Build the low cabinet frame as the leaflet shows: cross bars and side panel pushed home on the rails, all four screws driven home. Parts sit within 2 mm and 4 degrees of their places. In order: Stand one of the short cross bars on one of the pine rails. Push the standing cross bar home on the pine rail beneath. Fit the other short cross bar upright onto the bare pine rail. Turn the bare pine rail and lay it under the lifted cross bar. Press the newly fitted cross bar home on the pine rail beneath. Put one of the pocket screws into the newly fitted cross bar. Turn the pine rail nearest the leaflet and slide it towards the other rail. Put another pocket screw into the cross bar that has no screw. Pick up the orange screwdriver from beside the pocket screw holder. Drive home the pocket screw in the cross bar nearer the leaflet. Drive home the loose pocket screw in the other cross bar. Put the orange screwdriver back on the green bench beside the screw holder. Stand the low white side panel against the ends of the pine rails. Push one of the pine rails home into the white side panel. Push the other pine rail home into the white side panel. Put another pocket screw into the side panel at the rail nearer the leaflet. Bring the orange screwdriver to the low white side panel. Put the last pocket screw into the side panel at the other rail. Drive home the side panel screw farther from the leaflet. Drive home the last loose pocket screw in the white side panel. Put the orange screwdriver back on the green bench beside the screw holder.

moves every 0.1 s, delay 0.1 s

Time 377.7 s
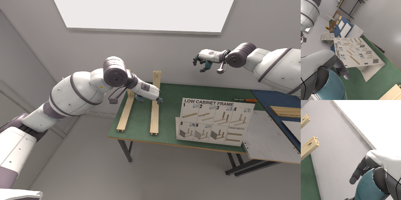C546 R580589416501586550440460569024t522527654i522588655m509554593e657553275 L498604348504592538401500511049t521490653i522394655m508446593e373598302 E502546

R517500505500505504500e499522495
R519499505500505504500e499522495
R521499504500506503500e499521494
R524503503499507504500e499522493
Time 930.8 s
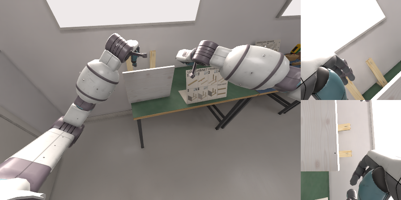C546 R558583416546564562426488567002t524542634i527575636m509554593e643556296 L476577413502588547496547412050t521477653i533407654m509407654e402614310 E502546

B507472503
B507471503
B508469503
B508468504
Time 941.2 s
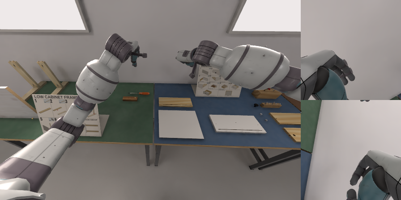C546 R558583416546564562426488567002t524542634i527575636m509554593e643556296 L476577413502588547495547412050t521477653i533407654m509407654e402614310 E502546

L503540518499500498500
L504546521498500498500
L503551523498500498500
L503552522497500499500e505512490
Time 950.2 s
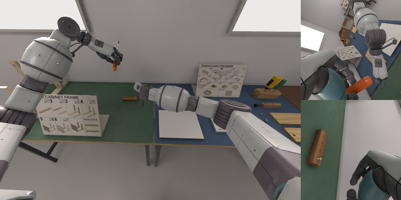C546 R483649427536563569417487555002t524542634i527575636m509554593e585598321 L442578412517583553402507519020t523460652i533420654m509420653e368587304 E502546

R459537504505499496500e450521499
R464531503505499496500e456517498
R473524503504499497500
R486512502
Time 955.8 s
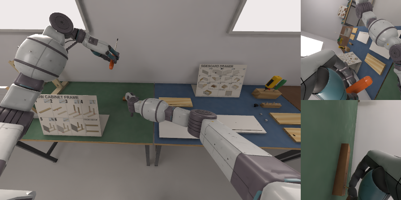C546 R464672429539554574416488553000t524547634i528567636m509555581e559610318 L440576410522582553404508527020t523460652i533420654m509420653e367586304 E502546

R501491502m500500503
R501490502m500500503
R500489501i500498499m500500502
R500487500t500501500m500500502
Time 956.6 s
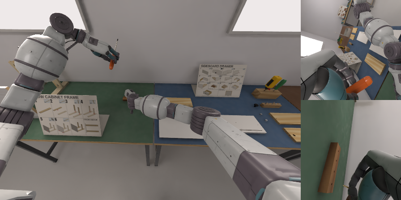C546 R465663430539554575416488553000t524548633i528566635m509555585e562606320 L440576410522582553404508527020t523460652i533420654m509420653e367586304 E502546

hold
R500500500
hold
hold
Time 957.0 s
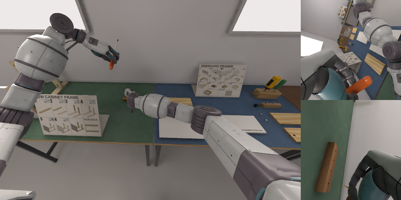C546 R465661430539554575416488553000t524548633i528566635m509555585e563606321 L440576410522582553404508527020t523460652i533420654m509420654e367586304 E502546

hold
R505495500499498505500
R512489500498496511500e528496498
R522481502496495518500e544495495
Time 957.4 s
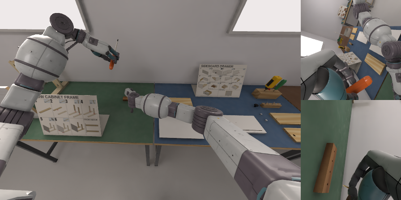C546 R466660430536556575416485552000t524548633i528566635m509555585e564606320 L440576410522582553404508527020t523460652i533420654m509420654e367586304 E502546

R527476502494495522500e550494492
R533472503492496524500e552492491
R534469504490498524500t500502499i500498499m500500499e550488491
R536466506488500524500i500497499m500500498e546483493
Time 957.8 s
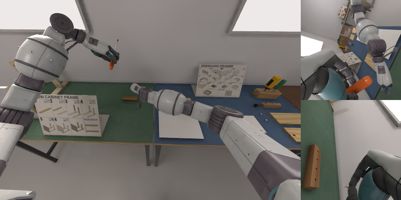C546 R475651430513570571420465549000t524548633i528566635m509555585e582604318 L440576410522582553404508527020t523460652i533420654m509420654e367586304 E502546

R536466507487502523500e542479495
R538464508486505522500m500500497e538474497
R539464508484508520500t500503499
R539465508484510518500
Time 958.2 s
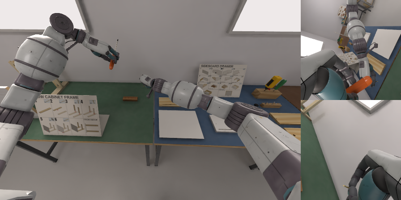C546 R489638432492582557436453560000t524548633i528566635m509555582e599596316 L440576410522582553404508527020t523460652i533420654m509420654e367586304 E502546

R537466507484512516500i501497498
R536468506484514515500t500502500i500498499
R535468506484516514500m500500502
R533470506485517513500e514485498
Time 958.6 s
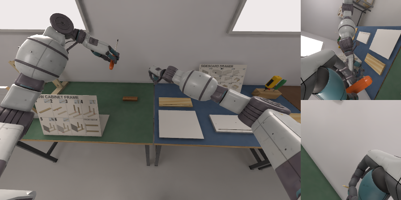C546 R504625434481590540459456580000t524548633i528566636m509555581e610587315 L440576410522582553404508527020t523460652i533420654m509420654e367586304 E502546

R532472505486518512500t500501499m500500503e511487499
R531473505487519511500e509489499
R530474504487520511500
R527476503488521510500t501502499i501497498
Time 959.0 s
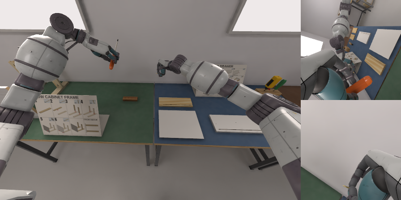C546 R516614436474592528488468594000t524548633i528566636m509555584e615582313 L440576410522582553404508527020t523460652i533420654m509420654e367586304 E502546

R526477502490521510500t501503499m500500499
R525479501491522510500
R525480501492522510500m500500498
R523481501492523509500m500500498e501494502
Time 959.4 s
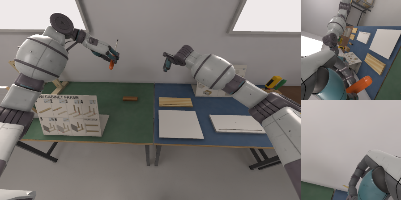C546 R527604436466591524520483596000t524548633i528566635m509555584e617580313 L440576410522582553404508527020t523460652i533420654m509420654e367586304 E502546

R522482501493523509500i500496498m500500498
R520482500495523509500
R519483500496523509500
R518484499497524509500
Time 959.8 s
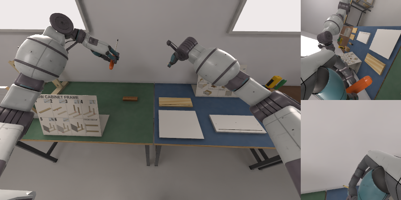C546 R535597436461588528551496586000t524548633i528565636m509555582e617579313 L440576410522582553404508527020t523460652i533420654m509420654e367586304 E502546

R517485499498524509500
R515487499499524508500e494498505
R514487499499525508500 Lt500482494i500508498m499509496
R513487499501525508500
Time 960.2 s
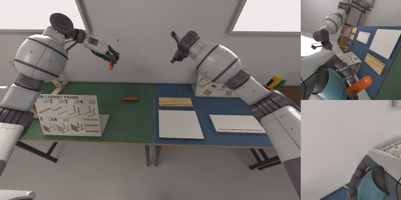C546 R542590437461583539576506564000t524548633i528565636m509555581e615579314 L440576410522582553404508527020t523460652i533420654m509420654e367586304 E502546

R512488498502525507500
R512489498503524507500
R510490498503524507500e488501507
R508493499503520505500
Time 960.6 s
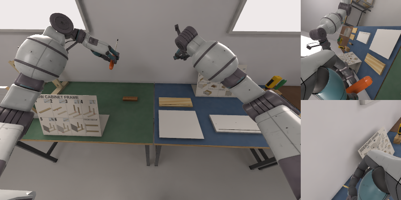C546 R548585436466577554592515536000t524548633i528565636m509555581e612580316 L440576410522582553404508527019t523460652i534420654m508420654e367586304 E502546

R506494500503516503500
R503497500502509502500
hold
Rt500503499i500497499
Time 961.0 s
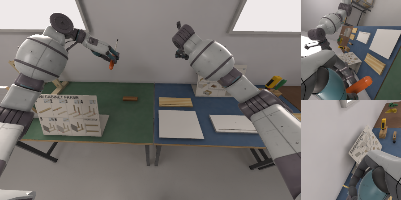C546 R551583436473574562596520519000t524548633i528565636m509555581e609581318 L440576410522582553404508527019t523460652i534420654m508420654e367586304 E502546

Rt500502499i500498499m500500501
Rm500500502
Rm500500503
B500501500
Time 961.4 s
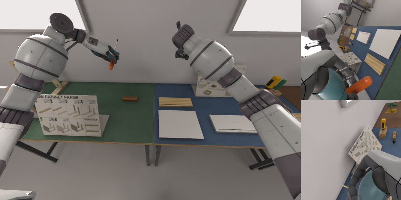C546 R551583436473574562596519519000t524548633i528565636m509555583e608581318 L440576410522582553404508527019t523460652i534420654m508420654e367586304 E502546

B498504500
B497507499
B495510499
B494513498
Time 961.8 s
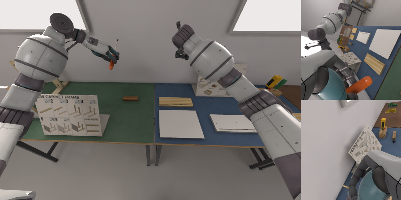C546 R550583436473574562596519519000t524548633i528565636m509555584e608581318 L440576410521582553404508527019t523460652i534420654m508420654e367586304 E502546

B493516498
B492519498
B491522498
B489525498
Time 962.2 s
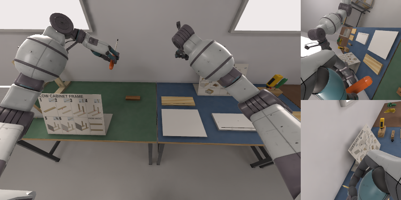C546 R550583436473574562596519519000t524548633i528565636m509555584e609581318 L440576410521582553404508527019t523460652i534420654m508420654e368586304 E502546

B488527497
B487529497
B486531496
B485534496
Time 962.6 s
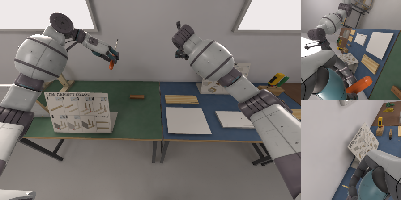C546 R550583436473574562596519519000t524548633i528565636m509555584e610581319 L440576410522582553404508527019t523460652i534420654m508420654e368586304 E502546

B485536496
B484537497
B483538496
B482540496
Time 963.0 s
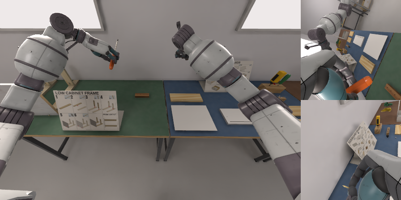C546 R550583436473574562596519519000t524548633i528565636m509555584e610581318 L440576410522582553404508527019t523460652i534420654m508420654e369586304 E502546

B482541495
B482542496
B482542496
B482543496
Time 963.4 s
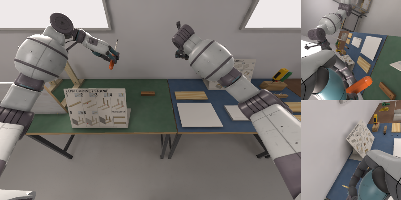C546 R550583436473574562596519519000t524548633i528565636m509555584e610581319 L440576410521582553404508527019t523460652i534420654m508420654e369586305 E502546

B481543495
B481543495
B481543495
B482543496
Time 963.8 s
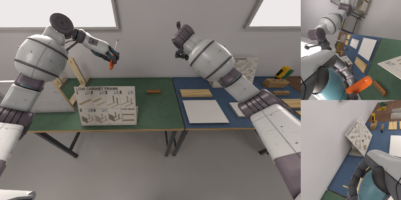C546 R550583436473574562596519519000t524548633i528565636m509555584e610581319 L440576410522582553404508527019t523460652i534420654m508420654e369586304 E502546

B482542496
B482541496
B482539495
B483538496
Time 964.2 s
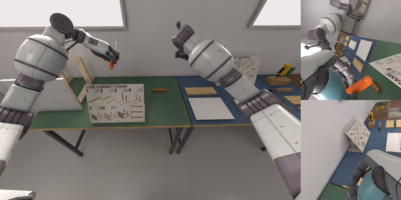C546 R551583436473574562596519519000t524548633i528565636m509555584e610581319 L440576410522582553404508527019t523460652i534420654m508420654e369586304 E502546

B484537496
B485535496
B486533496
B486531497
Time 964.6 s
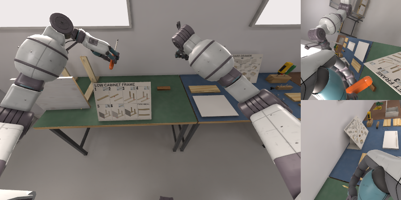C546 R551583436473574562596519519000t524548633i528565636m509555584e610581319 L440576410522582553404508527019t523460652i534420654m508420654e369586304 E502546

B487529497
B488527497
B490524498
B491522498
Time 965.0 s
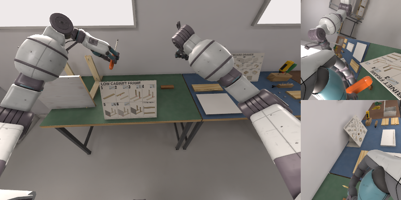C546 R550582436473574562596519519000t524548633i528565636m509555584e610581319 L440576410522582553404508527019t523460652i534420654m508420654e368586304 E502546

B492519498
B493516498
B494512499
B495510499
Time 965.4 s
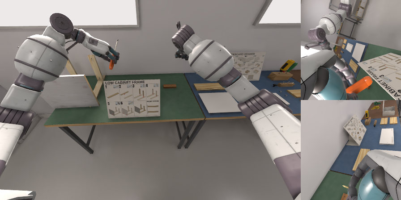C546 R551583436473574562596519519000t524548633i528565636m509555584e609581318 L440576410522582553404508527019t523460652i534420654m508420654e368586304 E502546

B497507499
hold
B500501500
B499502500
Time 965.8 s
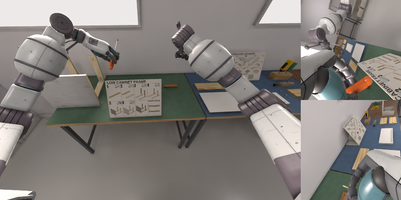C546 R551582436473574562596519519000t524548633i528565636m509555584e609581318 L440576410522582553404508527019t523460652i534420654m508420654e367586304 E502546

B499503500
B499505499
B498507499
B497509499
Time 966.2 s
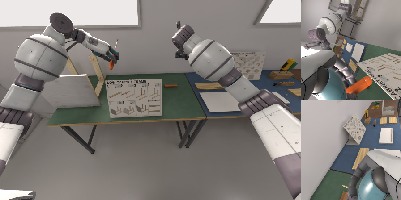C546 R550583436473574562596519519000t524548633i528565636m509555584e608581318 L440575410521582553404508527019t523460652i534420654m508420654e367586304 E502546

B497510499
B497511498
B497513498
B496515498
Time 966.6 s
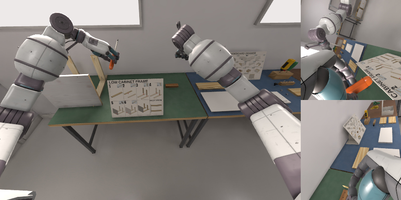C546 R550583436473574562596519519000t524548633i528565636m509555584e609581318 L440576410522582553404508527019t523460652i534420654m508420654e367586304 E502546

B496517498
B495519498
B495520497
B494521497
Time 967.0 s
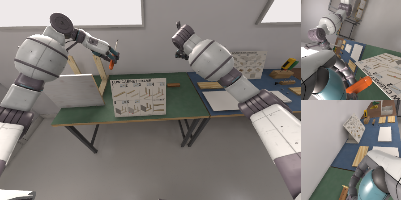C546 R550583436473574562596519519000t524548633i528565636m509555584e609581318 L440576410521582553404508527019t523460652i534420654m508420654e368586304 E502546

B494523497
B493524497
B493526496
Lt501482494i498508498m500509497 B493527496
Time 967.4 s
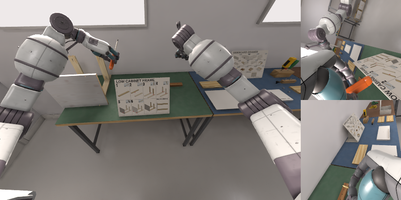C546 R550583436473574562596519519000t524548633i528565636m509555584e609581318 L440576410522582553404508527019t523460652i534420654m508420654e368586304 E502546

B493529496
B492530497
B492531496
B492532496
